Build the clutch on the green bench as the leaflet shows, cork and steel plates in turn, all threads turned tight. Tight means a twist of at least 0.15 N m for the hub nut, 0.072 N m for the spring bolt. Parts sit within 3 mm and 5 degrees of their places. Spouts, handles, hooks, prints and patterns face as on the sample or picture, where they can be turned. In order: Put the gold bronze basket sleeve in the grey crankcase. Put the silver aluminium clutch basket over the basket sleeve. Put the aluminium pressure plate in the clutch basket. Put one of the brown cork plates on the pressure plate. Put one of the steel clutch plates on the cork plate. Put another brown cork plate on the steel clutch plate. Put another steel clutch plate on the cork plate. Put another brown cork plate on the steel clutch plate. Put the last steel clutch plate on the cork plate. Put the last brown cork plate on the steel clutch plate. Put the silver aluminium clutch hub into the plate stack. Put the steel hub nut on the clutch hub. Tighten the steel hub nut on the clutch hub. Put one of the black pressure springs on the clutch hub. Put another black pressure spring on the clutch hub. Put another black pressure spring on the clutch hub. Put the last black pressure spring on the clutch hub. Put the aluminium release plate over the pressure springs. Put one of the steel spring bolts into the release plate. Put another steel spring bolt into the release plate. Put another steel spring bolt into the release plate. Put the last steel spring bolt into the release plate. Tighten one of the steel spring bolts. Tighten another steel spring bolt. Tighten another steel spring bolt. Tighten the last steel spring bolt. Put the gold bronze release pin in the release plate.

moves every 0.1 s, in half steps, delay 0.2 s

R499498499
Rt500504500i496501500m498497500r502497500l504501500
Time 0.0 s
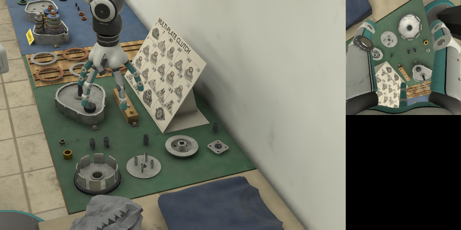C536 R463685530500600500448500585158t500410647i585472647m553573647r447573647l415472647e387556546

R497496500t500507500i493502500m496494500r504494500l507502500
Rt500510500i491503500m494492500r506492500l509503500
Rt500510500i490503500m494492500r506492500l510503500
Rt500509500i490503500m494491500r506491500l510503500
Rt500506500i490504500m494491500r506491500l510504500
Rt500505500i490504500m494491500r506491500l510504500
Rt500505500i490504500m493491500r507491500l510504500
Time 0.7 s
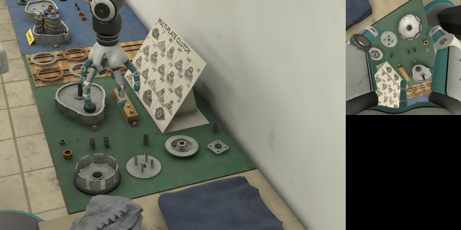C536 R463685530500600500448500585137t500424647i573476647m545562647r455562647l427476647e387556546

Rt500507500i490503500m493491500r507491500l510503500
R497496500t500507500i489503500m493491500r507491500l511503500
Rt500508500i489503500m493491500r507491500l511503500
Rt500508500i489503500m493491500r507491500l511503500
Rt500509500i489504500m493491500r507491500l511504500
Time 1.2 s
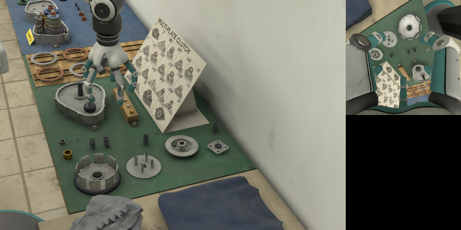C536 R463684530500600500448500585109t500433647i558481647m535549647r465549647l442481647e387556546

Rt500509500i489504500m493490500r507490500l511504500
Rt500509500i489504500m493490500r507490500l511504500
Rt500510500i488504500m493490500r507490500l512504500
Rt500510500i488504500m493490500r507490500l512504500
Rt500511500i494502500m496495500r504495500l506502500 B500501500
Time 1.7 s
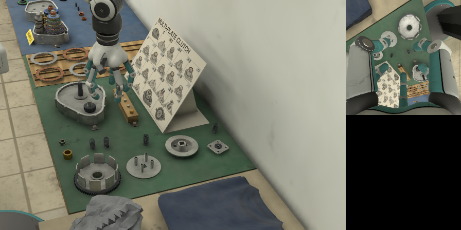C536 R463684530500600500448500585078t500446647i542486647m525535647r475535647l458486647e386556546

Rt500511499i494502499m497495499r503495499l506502499 B501507498
Rt500512499 B502517494
Rt500506499i498501499l502501499 B503529490
Rt500507497i487504495m492489495r508489495l513504495 B503541487
Rt500500501i499500500m499499500r501499500l501500500 B505550485
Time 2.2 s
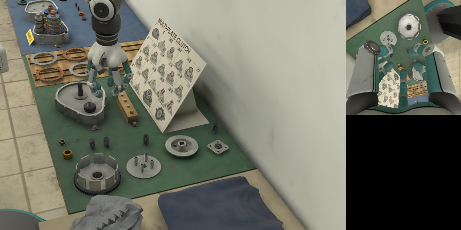C536 R462685530500600500448500585054t500461647i531490647m519526647r481526647l469490647e385556549

Rt500503501 B506557482
B507562480
Rt500504498i495502498m497497498r503497498l505502498 B506565479
Rt500501500i501500501m501501501r499501501l499500501 B507565480
Rm501502501r499502501 B507564480
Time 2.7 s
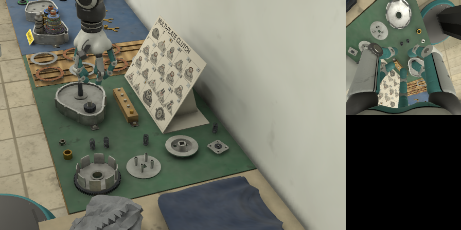C536 R448684549500600500454500589044t500468647i528491646m517523646r483523646l472491646e373556571

B506561481
B505555482
B505547485
B504538488
B502527491
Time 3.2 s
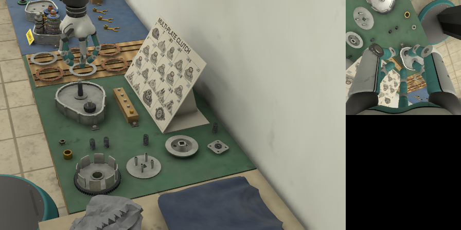C536 R434684572500600500460500592045t500469647i528491647m518524647r482524647l472491647e361556599

B501516494
R499500493
hold
hold
hold
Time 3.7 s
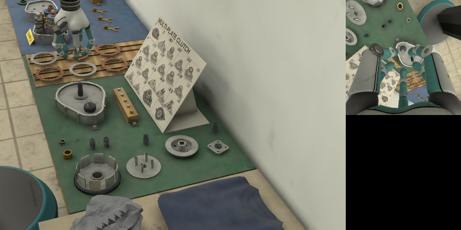C536 R429684581500600500463500593045t500469647i529491647m518525647r482525647l471491647e357556610

hold
hold
R497504500
R499518499e500518500
R499532499e499536501
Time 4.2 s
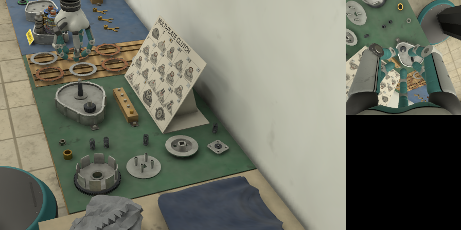C536 R429684580500600500463500593045t500469647i529491647m518525647r482525647l471491647e357556610

R499544501e500546500
R499552501e506546497
R497548500e504544499
R499544499e501542499
R499540499e500542500
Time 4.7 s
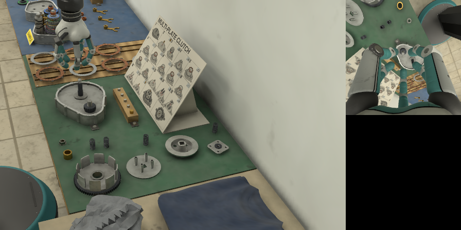C536 R429694580500600500463500593045t500469647i529491647m518525647r482525647l471491647e358565610

R499538499e500542500
R497538500e499540501
R499538501e500540500
R499538501e500540500
R499536499e499540501
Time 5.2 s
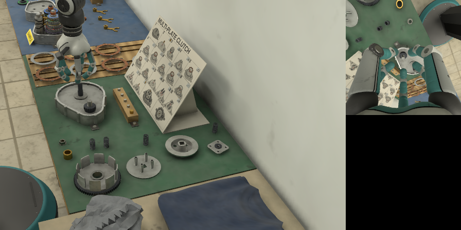C536 R429706580500600500463500593045t500469647i529491647m518525647r482525647l471491647e358576609

R499530499e494538503
R499516499e492526503
hold
hold
hold
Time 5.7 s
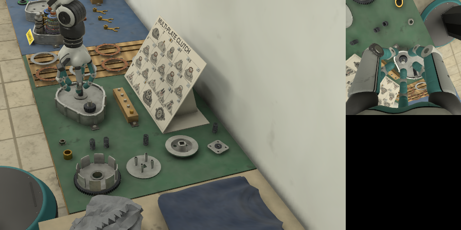C536 R430714580500600500463500593045t500469647i529491647m518525647r482525647l471491647e357586610

R499500501
hold
R497506494
R494518483500502500500
R493536467500506500500
R493552453500510500500
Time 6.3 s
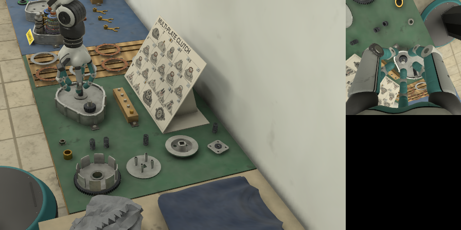C536 R429715580500600500463500593045t500469647i529491647m518525647r482525647l471491647e358586610

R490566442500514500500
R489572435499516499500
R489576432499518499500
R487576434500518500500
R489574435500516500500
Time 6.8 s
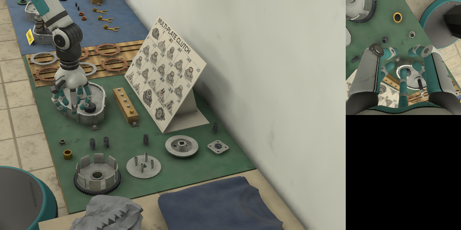C536 R428729567500600500473500596045t500469647i529491647m518525647r482525647l471491647e367592600

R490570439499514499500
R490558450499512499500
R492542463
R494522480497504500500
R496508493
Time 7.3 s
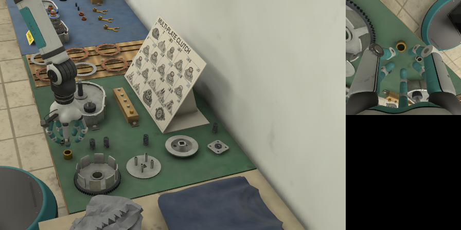C536 R425749550500600501487499599045t500469647i529491647m518525647r482525647l471491647e376605586

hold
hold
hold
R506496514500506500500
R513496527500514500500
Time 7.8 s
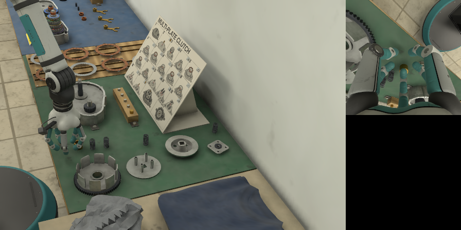C536 R425752548500600500488500599045t500469647i529491647m518525647r482525647l471491647e377607584

R520498542501524499500
R524498550501532499500
R520496545500528500500
R514496534500520500500
R507498518
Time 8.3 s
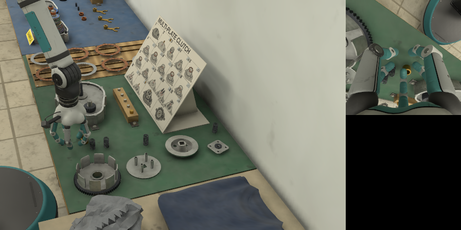C536 R429752555500600500505500600045t500469647i529491647m518525647r482525647l471491647e379606588

hold
hold
R499498501
R500496503499498499500
R506492517499486499500
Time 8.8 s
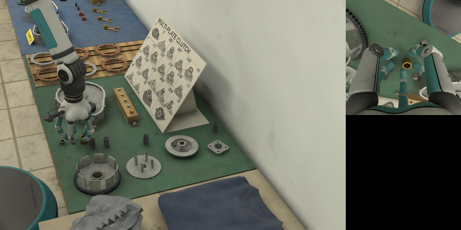C536 R431752560500600500514500599045t500469647i529491647m518525647r482525647l471491647e380606590

R513488530500474500500
R518496538500468500500
R518508538500468500500
R510508524500478500500
R503502508
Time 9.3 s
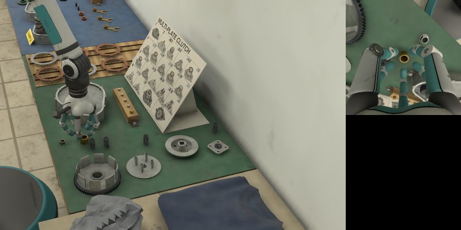C536 R434751566500600500495500600045t500469647i529491647m518525647r482525647l471491647e381605593

hold
R497498500
R497500500
R497512500
R497524500
R497530500
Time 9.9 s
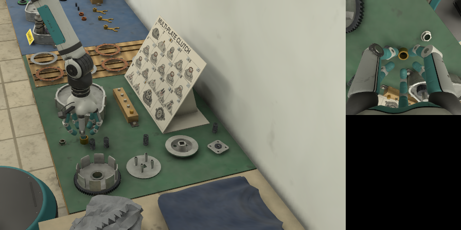C536 R435752568500600500488500599045t500469647i529491647m518525647r482525647l471491647e383606595

R497530500
R497524500
R497516500
R499506501
R499502501
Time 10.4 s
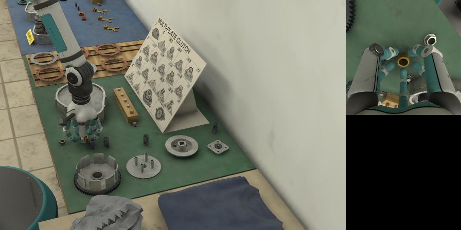C536 R435759568500600500488500599045t500469647i529491647m518525647r482525647l471491647e386610593

hold
R497498500
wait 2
Rt500503500i496501500m498497500r502497500l504501500
Rt500507500i493502500m496494500r504494500l507502500
Rt500510500i493502500m494491500r506491500l507502500
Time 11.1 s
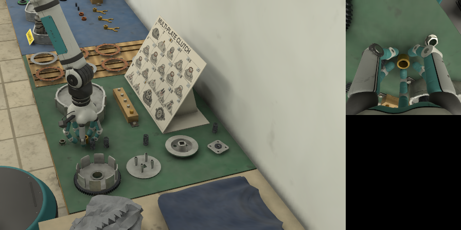C536 R435760568500600500488500599045t500469647i529491647m518525647r482525647l471491647e387611592

Rt500505500i494502500m497495500r503495500l506502500
Rt500505500i494502500m497495500r503495500l506502500
Rt500502499i496501498m498497498r502497498l504501498
Rt500506497i491503495m494492495r506492495l509503495
Rt500510494i486505491m491488491r509487491l514505491
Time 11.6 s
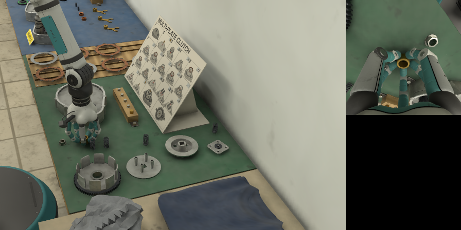C536 R435760568500600500488500599027t500478647i520493647m513517647r487518647l479493648e387611592

Rt500509495r509489492
Ri488504493m492490493r508489493
Rm492490494
Rl513504493
hold
R499490501
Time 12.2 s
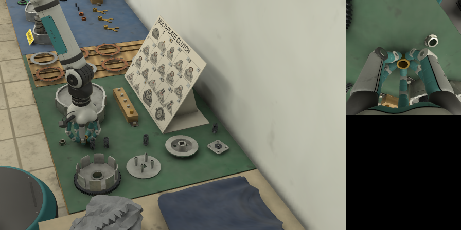C536 R435761568500600500488500599024t500480645i519494646m512516645r488516646l481494646e387611592

R499478501
R494468511500498500500
R491462528500494500500
R489454548500488500500t500510495i486504492m491488492r509487492l515505492
R486442565500482500500t500511494i484505491m489487491r510486491l517506491
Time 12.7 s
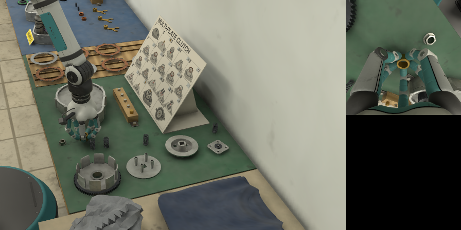C536 R435757569500600500488500599024t500480645i519494646m512516646r488516646l481494646e385609594

R483436579500478500500t500512493i482505489m488485489r511484489l518506489
R482438586500476500500
R480442590500474500500i482505490
R480448593500472500500i483505490
R480452596501470501500
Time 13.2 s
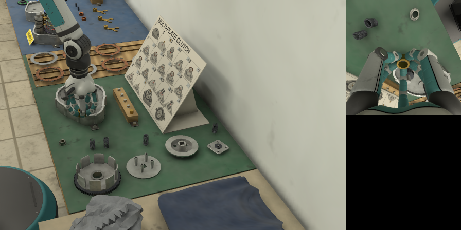C536 R432743587500600499472501596023t500480645i518494645m512515645r488516646l481494646e376596606

R480456596501472501500
R480464593503474500500
R480474590503478500500
R483486576501484501500
R489496557500490500500
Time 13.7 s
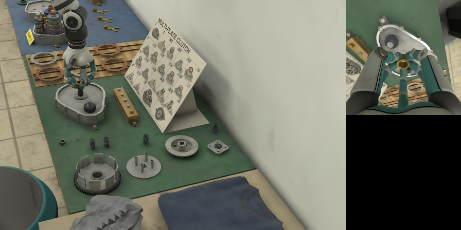C536 R426731612501600499448501585023t500480645i518494645m512515645r488516646l481494646e363588619

R493502533501494499500
hold
hold
R499498499501500501500
hold
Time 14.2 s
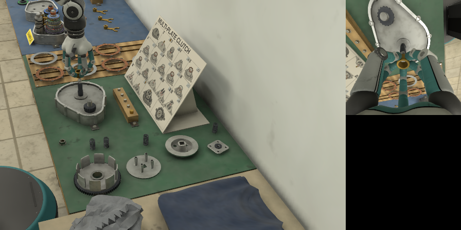C536 R424729626501600499440501580023t500480645i518494645m512515645r488516646l481494646e360586624

hold
R499506499501500499500
R499514496
R497522497
R499522499
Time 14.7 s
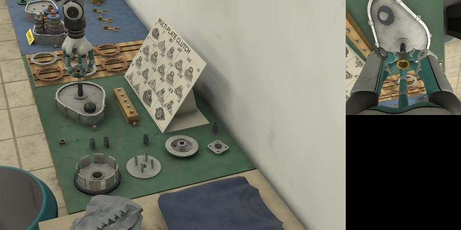C536 R424730626501600500440500580023t500480645i518494645m512515645r488516646l481494646e361587624

R499520499
R499518499
R499510499t500512494i483504491l518507489
Rt500510495i486503493m490488492r510486491l515506491
Rt500508496i489502495m492490494r508489493l512505493
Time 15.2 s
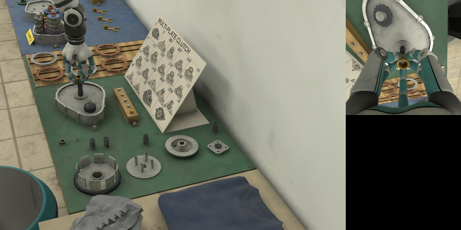C536 R424735626501600500440500580023t500480645i518494645m512515645r488516646l481494646e366589624

hold
hold
Rr507489493
hold
R500498497
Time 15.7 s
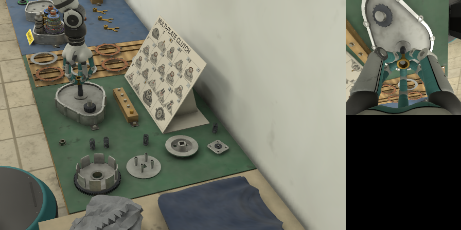C536 R424736626501600500440500580024t500480645i519494646m512515646r488516646l481494646e366589624

hold
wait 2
R497512497l512504494
R497528497
R499538499
R499540499
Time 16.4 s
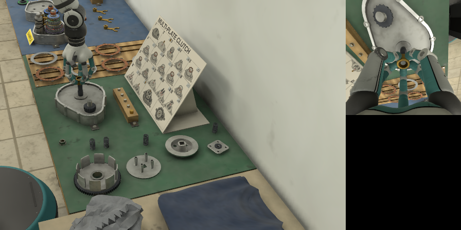C536 R424736625501600500440500580024t500480645i519494646m512515646r488516646l481494646e367590624

R499536499
R499532499
R497524500
R497516500
R499508499
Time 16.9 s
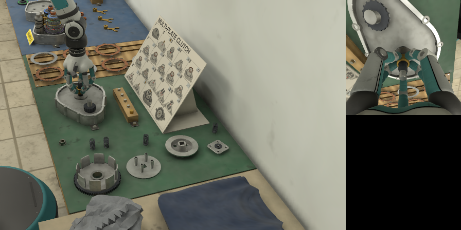C536 R424747625501600500440500580024t500480645i519494646m512515646r488516646l481494646e376595624

hold
Rt500510495i487504493m490489492r508487492l515504492
Rt500512494i485505492m489487491r509485491l517505491
Rt500509496i488504494m491490493r508488493l514504493
Rt500503499i496501498m497496498r503496498l505502498
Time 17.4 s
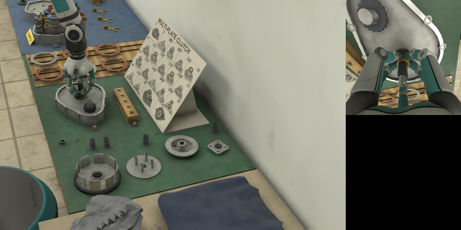C536 R424750625501600500440500580024t500480645i519494646m512515645r488516646l481493646e378596624

Rt500499500i500499500m501500500r500501500l499500500
Ri501499500m501501500
Rt500499500r500501500l499500500
Rt500499500i501500500m501501500r500501500
Rt500497500i503499500m502502500r498502500l497499500
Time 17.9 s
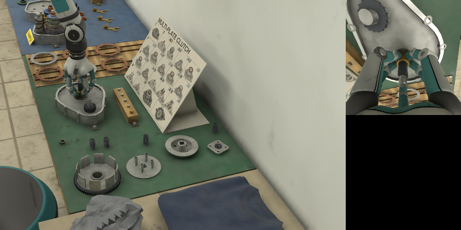C536 R424750625501600500440500580027t500478646i520493646m513517646r487517646l479493646e378596624

Rt500496500i504499500m502503500r497503500l496499500
Rt500497500r498502500
Rt500498500i503499500m502503500r498503500l497499500
Ri503499500m501503500
Rt500498501i502499501m501503501
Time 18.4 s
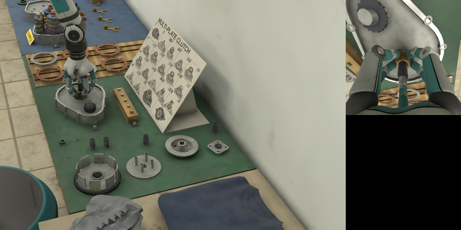C536 R424750625501600500440500580035t500474646i524492646m515520646r485520646l475492646e378596624

hold
Rr500501501
Rl499500500
R499496499
R499484499
R497468500
R496452499
R497442494
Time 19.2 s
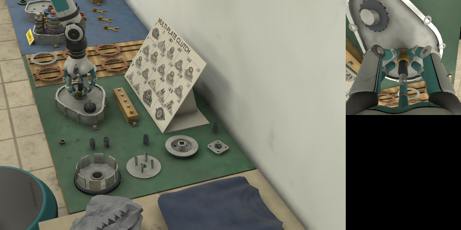C536 R424748625501600500440500580039t500472647i526491647m516522647r484522647l473491646e377595624

R503436477500504500500
R511438455500506500500
R518458428501510501500
R524480408501514501500
R526498398500516500500
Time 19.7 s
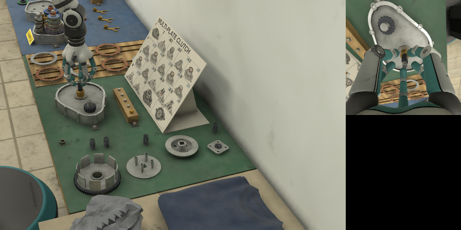C536 R425733619501600501443500582041t500472647i526491647m516522647r483525648l473491646e365588622

R526504398499516501500
R526508398499518501500
R527510400499520499500
R524510400499520499500
R524508400497520500500
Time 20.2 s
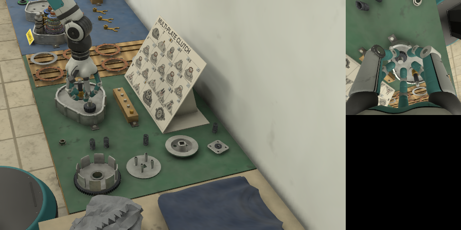C536 R433733592500600501456499590039t500472647i526491647m516522647r484523647l473491646e369591611

R527508400499520501500
R526510401500520500500
R526510401499520499500
R526512401497518500500
R526514401497518500500
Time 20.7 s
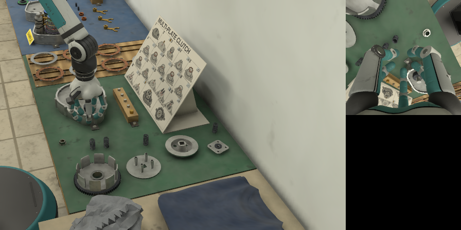C536 R440736565500600501474499597039t500472647i526491647m516522647r484523647l473491646e376599598

R524518402499518499500
R523520404499518499500
R523520407500516500500
R523518415497512500500
R518514428497510500500
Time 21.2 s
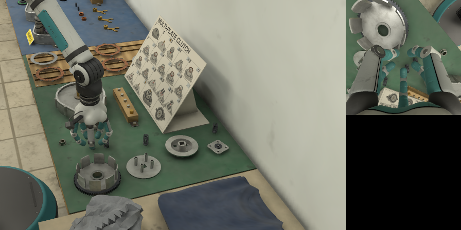C536 R448741538500600501490499600039t500472647i526491647m516522647r484523647l473491646e382612584

R514510446499508499500
R509508460
R504502479499502499500
hold
R497496500
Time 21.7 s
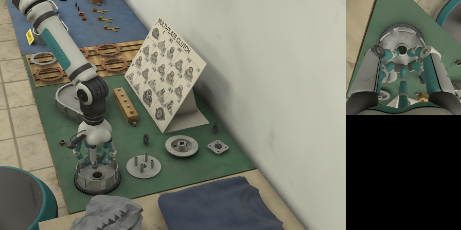C536 R452745522500600500497500600039t500472647i526491647m516522647r484523647l473491646e386624575

hold
hold
R499498501
hold
R499498504
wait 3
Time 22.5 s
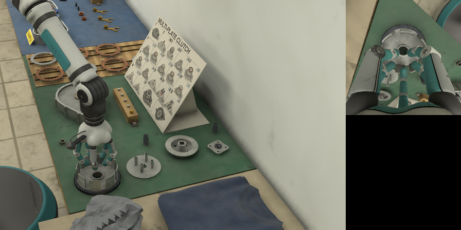C536 R452745522500600500498500600039t500472647i526491647m516522647r484523647l473491646e386624575

Rt500497501i505499501m502503501r498502501l496498502
Rt500482505i523493505m511515505r489514504l483494505
Rt500462506i548485503m523531505r476532505l443481501
Rt500450501i568478491m529540501r468543500l424475486
Rt500457496i561480482m527538495r474537496l434479479
Rt500472494i543486479r483523494
